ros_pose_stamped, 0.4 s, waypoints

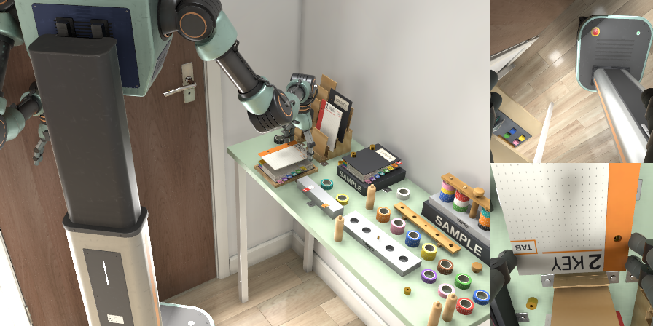R 421 -460 73, 1 1 -100, 75 66 1, 100, tips 0 -59 146, 12 58 147, -12 58 147. L 140 242 139, -1 1 -100, -2 -100 -1, 126, tips 0 75 145, 12 -74 147, -12 -74 147. Base. Camera -1242 -590 1206, 80 15 -58, 17 -98 -2
right_pose: {position: {x: 0.4210, y: -0.4599, z: 0.0726}, orientation: {x: 0.414, y: 0.910, z: 0.005, w: 0.003}}
right_gripper: {position: 0.1001}
right_thumb: {thumb_x: 0.0000, thumb_y: -0.0590, thumb_z: 0.1463}
right_index: {index_x: 0.0115, index_y: 0.0583, index_z: 0.1474}
right_middle: {middle_x: -0.0115, middle_y: 0.0582, middle_z: 0.1472}
left_pose: {position: {x: 0.1397, y: 0.2420, z: 0.1385}, orientation: {x: -1.000, y: 0.011, z: 0.003, w: 0.005}}
left_gripper: {position: 0.1261}
left_thumb: {thumb_x: 0.0000, thumb_y: 0.0751, thumb_z: 0.1454}
left_index: {index_x: 0.0115, index_y: -0.0741, index_z: 0.1465}
left_middle: {middle_x: -0.0115, middle_y: -0.0741, middle_z: 0.1465}
base: {forward: 0.0000, left: 0.0000, turn_left: 0.000}

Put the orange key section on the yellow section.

right_pose: {position: {x: 0.4250, y: -0.4623, z: 0.0639}, orientation: {x: 0.414, y: 0.910, z: 0.002, w: 0.000}}
right_gripper: {position: 0.0851}
right_thumb: {thumb_x: 0.0000, thumb_y: -0.0463, thumb_z: 0.1473}
right_index: {index_x: 0.0115, index_y: 0.0484, index_z: 0.1484}
right_middle: {middle_x: -0.0115, middle_y: 0.0474, middle_z: 0.1483}
left_pose: {position: {x: 0.1396, y: 0.2418, z: 0.1386}, orientation: {x: -1.000, y: 0.011, z: 0.003, w: 0.005}}
